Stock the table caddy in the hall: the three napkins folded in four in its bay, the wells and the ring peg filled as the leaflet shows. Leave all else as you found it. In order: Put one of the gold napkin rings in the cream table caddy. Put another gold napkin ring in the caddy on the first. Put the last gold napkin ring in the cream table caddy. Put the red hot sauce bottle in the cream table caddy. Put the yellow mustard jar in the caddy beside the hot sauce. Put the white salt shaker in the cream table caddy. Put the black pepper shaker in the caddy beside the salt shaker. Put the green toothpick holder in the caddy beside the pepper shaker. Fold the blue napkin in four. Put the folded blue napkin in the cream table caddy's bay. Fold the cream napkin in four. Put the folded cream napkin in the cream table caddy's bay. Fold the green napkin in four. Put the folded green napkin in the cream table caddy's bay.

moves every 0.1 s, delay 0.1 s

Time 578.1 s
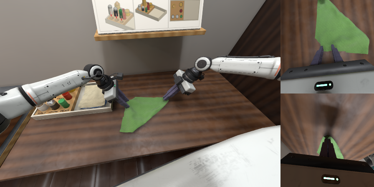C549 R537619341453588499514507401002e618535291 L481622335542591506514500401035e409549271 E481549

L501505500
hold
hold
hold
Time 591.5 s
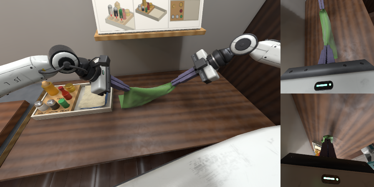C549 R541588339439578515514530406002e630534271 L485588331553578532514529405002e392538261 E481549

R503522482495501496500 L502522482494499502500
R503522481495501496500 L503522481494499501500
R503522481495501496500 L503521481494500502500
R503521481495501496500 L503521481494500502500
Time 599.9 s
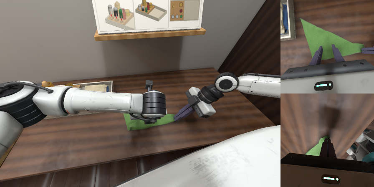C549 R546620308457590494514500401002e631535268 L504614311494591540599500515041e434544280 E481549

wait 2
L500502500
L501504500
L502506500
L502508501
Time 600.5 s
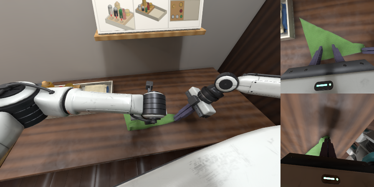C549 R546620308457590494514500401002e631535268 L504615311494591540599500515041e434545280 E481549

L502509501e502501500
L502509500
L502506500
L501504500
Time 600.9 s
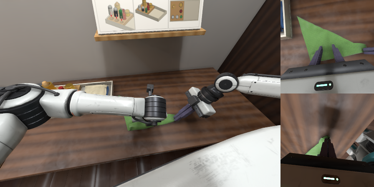C549 R546620308457590494514500401002e631535268 L505619311494591540599500515041e435546280 E481549

hold
L500501500
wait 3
L500501500
L500502501
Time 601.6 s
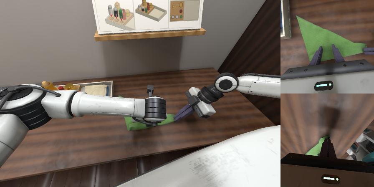C549 R546620308457590494514500401002e631535268 L506620312494591540599500515041e436547280 E481549

L500503502
L500503501
L500503501
L500503501
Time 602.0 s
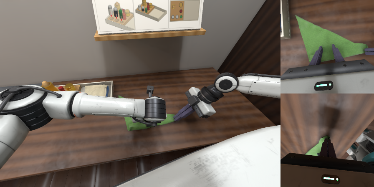C549 R546620308457590494514500401002e631535268 L505621312494591540599500515041e436547279 E481549

L500503502500500500495
L500503502
L500502501
L500502501
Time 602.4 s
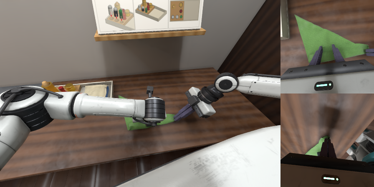C549 R546620308457590494514501401002e631535268 L505622313494591540599500515040e436548279 E481549

L500503501
hold
L499503501500500500495
hold
hold
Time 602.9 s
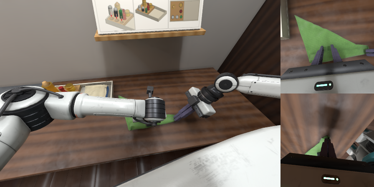C549 R546620309457590494514501401002e631535268 L506623313494591540599500515032e436548280 E481549

hold
L500503500500500500494
hold
hold
hold
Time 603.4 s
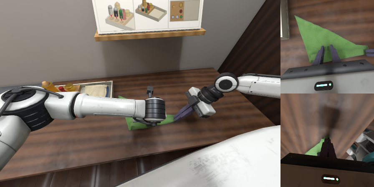C549 R546620309457590494514501401002e631535268 L506623313494591540599500515026e436548280 E481549

L499503500500500499494
hold
hold
hold
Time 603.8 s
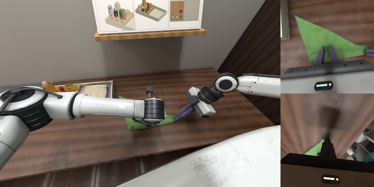C549 R546620309457590494514501401002e631535268 L505623313494591541599500514020e435548279 E481549

L500504500499500500495
hold
L500503500500500500500
hold
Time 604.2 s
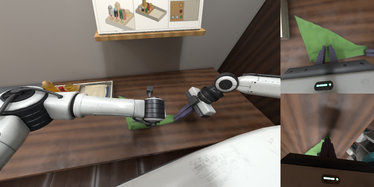C549 R546620309457590494514501401002e631535268 L505623313494591540599500515016e436548280 E481549

L500503500500500500494
hold
L500504500
hold
L500503500499500500497
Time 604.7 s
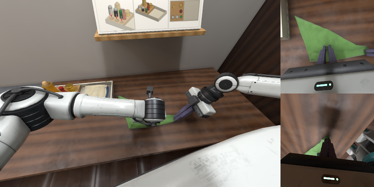C549 R546620309457590494514501401002e631535268 L505623313494591541599500515010e436548280 E481549

hold
hold
L500504500500500499500
L500503500500500499495
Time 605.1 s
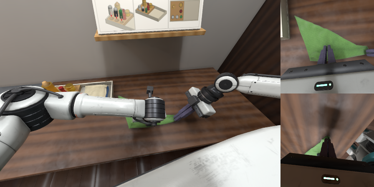C549 R546620309457590494514501401002e631535268 L505623313494591540599500515006e436548280 E481549

hold
hold
hold
L499504500
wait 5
L500499500
L499498501
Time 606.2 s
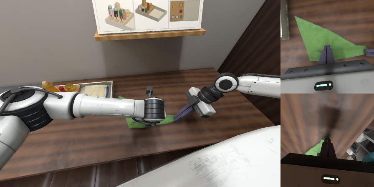C549 R546620309457590494514501401002e631535268 L506622313494591541599500514002e435548280 E481549

L499493503500501501500
R500500500 L500488504500502501500
L501486507499504502500
L501487511499506503500
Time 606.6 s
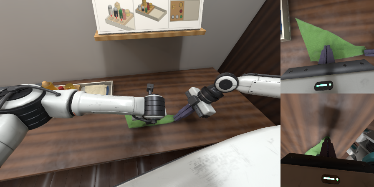C549 R546620308457590494514501401002e631535268 L506619314494591540599500513002e435546280 E481549

L503488513499508504500
L503489515499509504500
L502490515499510504500
L502490515500510504500
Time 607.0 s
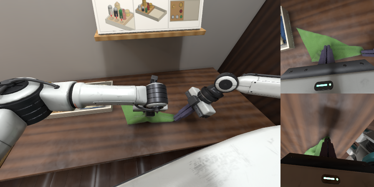C549 R546620309457590494514501401002e631535268 L507614320494592539600506501002e437542280 E481549

L503491514500509504500
L502491514500508503500
L501493510500506503500
L500496506500504502500
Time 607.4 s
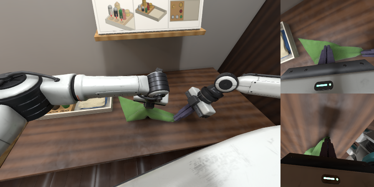C549 R545620309456590494515501401002e631535268 L508610326495592539598512486002e440538281 E481549

L499498503500502501500
hold
L498500501
hold
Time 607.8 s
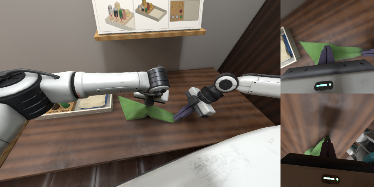C549 R545620309456590494515501401002e631535268 L508609327495592539598513483002e440538281 E481549

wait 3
R501495500500500501500 L498496499501500500500
R500489501501500502500 L497490497501500498500
R499480502502500503500 L496482495502500496500
R498471504503499505500 L496476493503500494500
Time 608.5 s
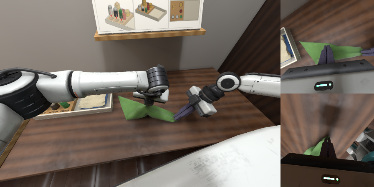C549 R545617309454589495515502401002e631535267 L508607327496592540598511483002e438537281 E481549

R498466504503499506500 L495472491503501492500
R497463505503500507500 L495469491503501492500
R496462505504499507500 L496467491502501492500
R497462505504499507500 L496467491502501492500
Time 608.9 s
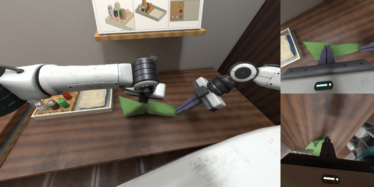C549 R544603311447585499515508401002e634534260 L506594323507589545598501482002e427533279 E481549

R496462505503499507500 L495466491503501492500
R496462505503499507500 L495466492503501492500
R496462505504499507500e501504492 L494466492503501492500
R497462505504499507500e500505493 L495466492503501492500
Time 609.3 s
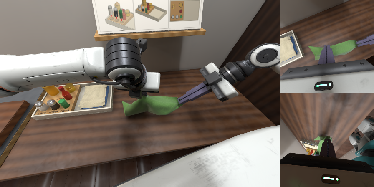C549 R543586313438579503515516402002e635534255 L504579319519585548597490480002e417529276 E481549

R497462504503499507500e500504498 L496465493502501493500
R497463504503499506500 L497464493502501494500
R498464503503499505500 L498464493502501495500
R498464502503498505500 L498464493502501495500
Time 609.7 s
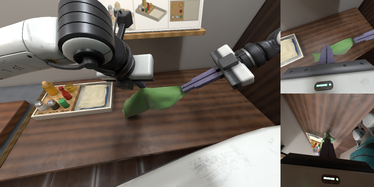C549 R541569315431572507514523404002e635535253 L502563316529581551595480478002e409525272 E481549

R498465502503498505500 L499465494501500496500
R498469502502499504500 L500469495501500497500
R499478501501500503500 L500478497501501497500
R499486501501500502500 L499486498
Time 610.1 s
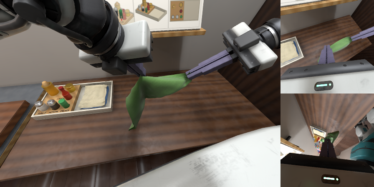C549 R541552316426567508514528405002e634535256 L502547313535577553594474477002e407519270 E481549

R499493501 L499493499
R500498500 L500498500
hold
hold
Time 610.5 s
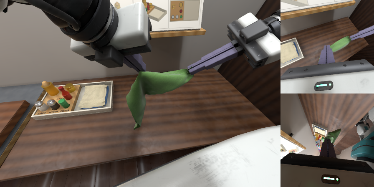C549 R541549316425566509514529405002e634535256 L501544313536577553593473476002e407518270 E481549

hold
hold
hold
hold
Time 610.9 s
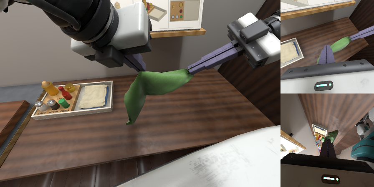C549 R541549316425566509514529405002e634535256 L501544313536577553593473476002e407518270 E481549

hold
hold
hold
hold
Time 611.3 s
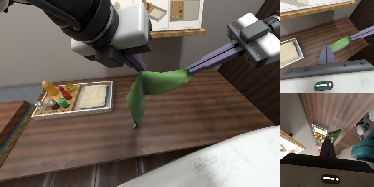C549 R541549316425566509514529405002e634535256 L501544313536577553593473476002e407518270 E481549

hold
hold
hold
hold
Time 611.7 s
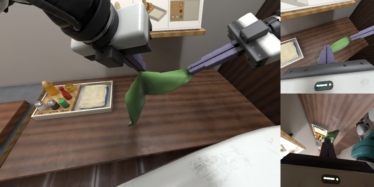C549 R541549316425566509514529405002e634535256 L501544313536577553593473476002e407518270 E481549

hold
hold
hold
hold
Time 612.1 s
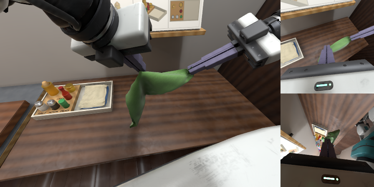C549 R541549316425566509514529405002e634535256 L501544313536577553593473476002e407518270 E481549

hold
hold
hold
hold
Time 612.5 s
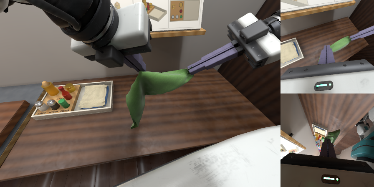C549 R541549316425566509514529405002e634535256 L501544313536577553593473476002e407518270 E481549

hold
hold
hold
hold
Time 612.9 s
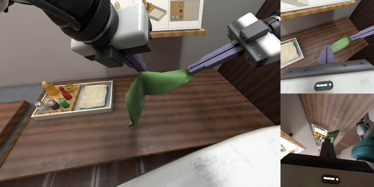C549 R541549316425566509514529405002e634535256 L501544313536577553593473476002e407518270 E481549

hold
hold
hold
hold
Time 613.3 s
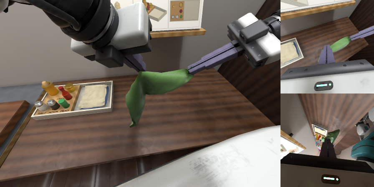C549 R541549316425566509514529405002e634535256 L501544313536577553593473476002e407518270 E481549

hold
hold
hold
hold
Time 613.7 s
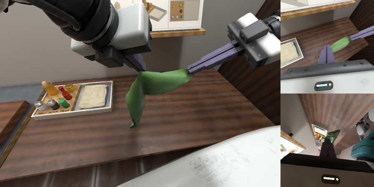C549 R541549316425566509514529405002e634535256 L501544313536577553593473476002e407518270 E481549

hold
hold
hold
R493504499500499501500 L500497500
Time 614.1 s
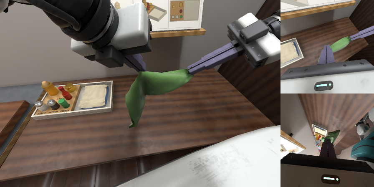C549 R541549316425566509514529405002e634535256 L501544313536577553593473476002e407518270 E481549

R485509498499499503500 L500493500
R477515496498499504500 L500489500
R471519495498499505500 L500486500500500499500
R468520495499499506500 L500485499
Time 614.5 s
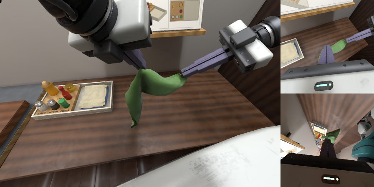C549 R533554315422562506514527405002e634534258 L501541313536577553593473476002e407516270 E481549

R469519495499498506500 L500485500
R475515496498499505500 L500488500
R483511498499500503500 L500492500
R491506499500500502500 L501495500
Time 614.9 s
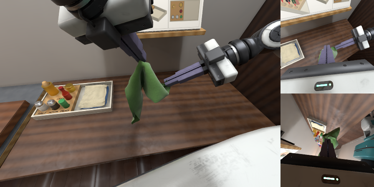C549 R521561313418556503514526405002e633534262 L501535313537577553593472476002e408513269 E481549

hold
L500500500
hold
hold
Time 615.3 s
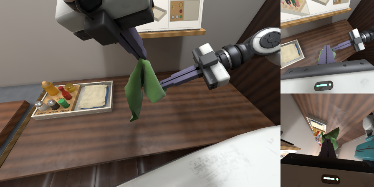C549 R519563313417555503514526404002e633534263 L501534313537577553593472476002e408513269 E481549

hold
hold
hold
hold
